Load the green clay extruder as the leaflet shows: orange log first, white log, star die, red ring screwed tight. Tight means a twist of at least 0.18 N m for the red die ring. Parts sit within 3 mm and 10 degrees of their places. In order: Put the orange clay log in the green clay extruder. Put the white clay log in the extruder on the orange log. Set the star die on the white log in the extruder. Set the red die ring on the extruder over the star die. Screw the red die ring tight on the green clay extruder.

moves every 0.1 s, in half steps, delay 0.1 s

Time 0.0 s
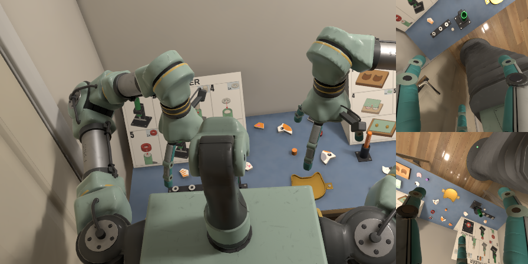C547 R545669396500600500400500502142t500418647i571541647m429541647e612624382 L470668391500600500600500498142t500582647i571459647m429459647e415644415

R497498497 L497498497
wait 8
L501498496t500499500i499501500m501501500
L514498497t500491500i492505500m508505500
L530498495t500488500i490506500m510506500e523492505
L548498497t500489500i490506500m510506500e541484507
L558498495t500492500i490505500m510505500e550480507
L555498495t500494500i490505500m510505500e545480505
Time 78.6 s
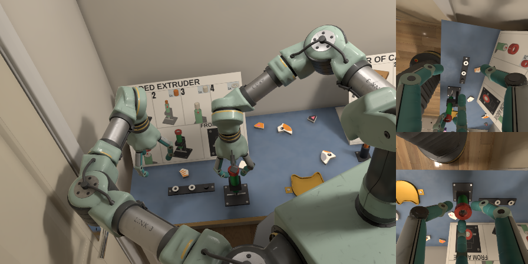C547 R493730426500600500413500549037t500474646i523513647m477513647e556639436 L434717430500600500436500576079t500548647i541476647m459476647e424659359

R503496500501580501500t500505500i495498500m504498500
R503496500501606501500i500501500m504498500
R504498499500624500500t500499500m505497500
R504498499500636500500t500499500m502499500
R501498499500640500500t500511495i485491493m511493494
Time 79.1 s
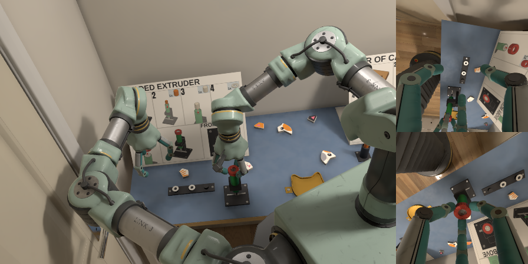C547 R493730426500600500452500588031t500477647i522512647m481511647e556640436 L434717430500600500436500576079t500548647i541476647m459476647e424659359

R503498497500642500500t500522490i473484485m522486486
R503496497500640500500t500529484i467481477m530481477
R501496499500642500500t500528485i468482478
R503496500501640499500
R503496500501642499500i469482479m529481479
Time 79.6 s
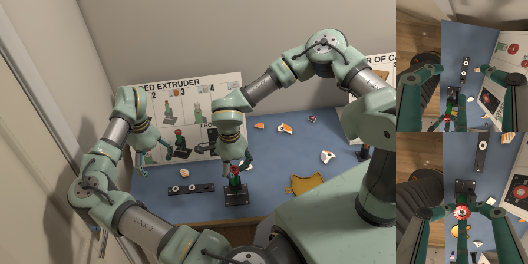C547 R493730425500600500557500582027t500478646i519511646m483511646e557643437 L434717430500600500436500576079t500548647i541476647m459476647e424659359

R503496500503642500500e504524504
R503496500503642500500
R504496501501642501500
R504496501500640500500
R504496501500640500500
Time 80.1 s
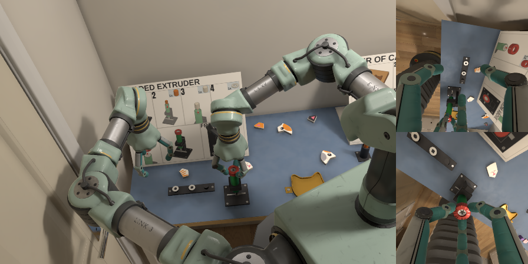C547 R493730425500600500600500495026t500478646i519511646m483510646e559648438 L433717430500600501436500576079t500548647i541476647m459476647e424659359

R504496501500640500500
R504494501501642499500
R504496501501642499500m529480478
R506494500501642499500
R506494500500642500500
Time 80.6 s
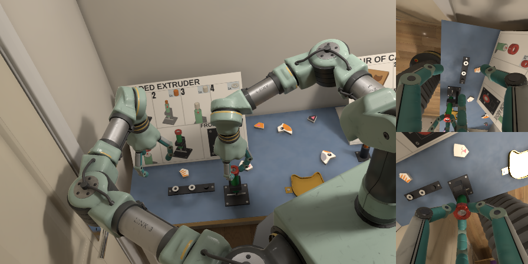C547 R493730425500600500549500413026t500479646i518511646m482510646e560652439 L433717430500600500436500576079t500548647i541476647m459476647e424659359

R506494500500642500500
R506494500500642500500
R506494500500642500500
R507494499500642500500
R507496499500642500500
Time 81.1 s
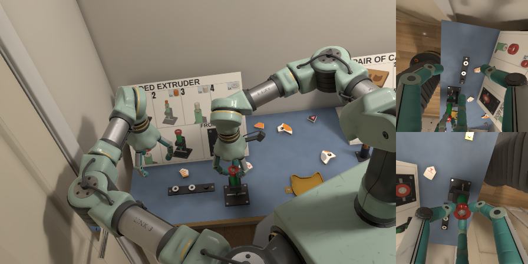C547 R493730426500600500461500408026t500479646i519510646m483512646e561657439 L433717430500600500436500576079t500548647i541476647m459476647e424659359

R507496499499642499500t500526486m526475478
R506494497499634499500t500525486i465488478m523472478
R504494499500598500500t500525486i466493480m521468478
Rt500526485i467499482m519464477
Ri469503484m517460477
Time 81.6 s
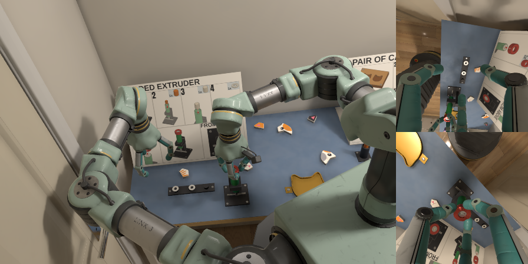C547 R493730425500600499402500478025t500480645i518499644m490521645e562663439 L434716430500600501436500576079t500548647i541476647m459476647e424659359

Ri471506486m516459476
Ri471508487m516457476
R503498500500500500500t501526485i471509487
Rt501526485i471511487
Rt501526485i470511486
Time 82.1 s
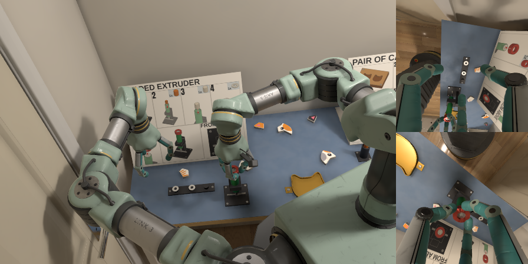C547 R493730424500600499401500486024t500481645i516498644m490522645e562664439 L434716430500600500436500576079t500548647i541476647m459476647e424659360

Rt501525485i470512486
Rt501524487i471506486m516457476
R503498503500504500500
R504498504500512500500t501524486i473499485
R506498503500518500500t501525486i479491487
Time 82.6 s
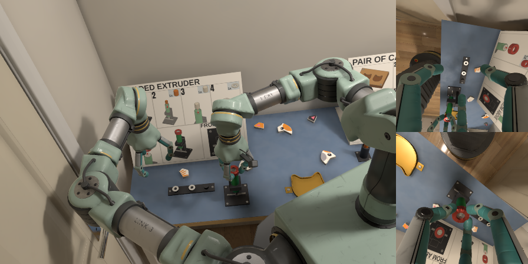C547 R493730424500600499401500486025t500480646i509516644m489520645e562664439 L433717430500600501436500576079t500548647i541476647m459476647e424659360

R507498501500516500500t501527485i495483495
Ri497482496
hold
Ri496481494m512460477
hold
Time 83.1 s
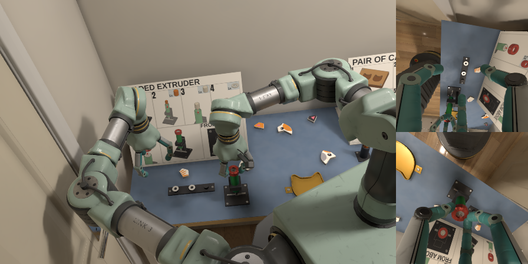C547 R492730425500600499400500495025t500477646i503518642m492518644e562665439 L433717430500600500435500576079t500548647i541476647m459476647e424659359

Rt500529484i497480494m512460478
Ri497479494m511460479
Ri498478495m511461480
hold
Ri498477494
R511500500500512500500i497476493m510462481
R511500500500524500500
R511500500500528500500t500530483i497475492
Rm509463482
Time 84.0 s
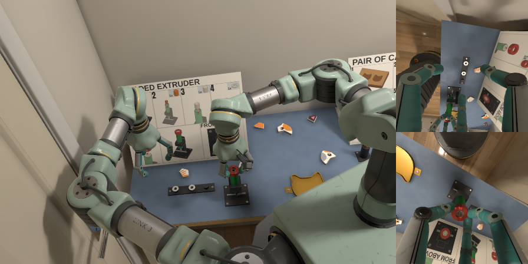C547 R492730425500600499400500504024t500477646i508515644m494518643e562665439 L433717430500600500436500576079t500548647i541476647m459476647e424659359

hold
Ri493476491m506463484
hold
Ri493475490m505463485
hold
Ri493474490m504464486
hold
Rt500531482i494473489
Rt500521490i492485494m505476492
R513496501500496500500t500505498i499496499m501495499
R511496503500492500500t500499500i501501500m499501500
